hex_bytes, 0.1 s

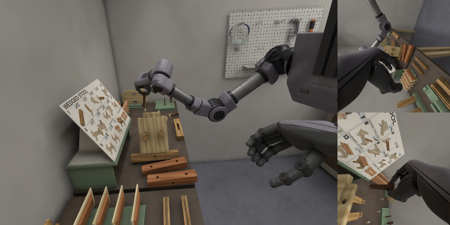R -142 272 890, -6 79 62, -93 -27 25, 6, tips 15 31 124, 22 59 125, 5 45 63, -12 43 56, -28 40 51. L 190 267 289, -71 71 -3, 1 -3 -100, 50, tips 15 -14 124, 23 -79 125, 5 -79 125, -14 -79 121, -35 -80 109. Base. Camera 1416, -2 40 91, 100 5 0

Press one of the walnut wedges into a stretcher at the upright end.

85782D6FA7D07EF7FBFFF8008008008008008008008008008008008008008008008008008008008008007B4800800800800800800800800800800800800800800800800800800
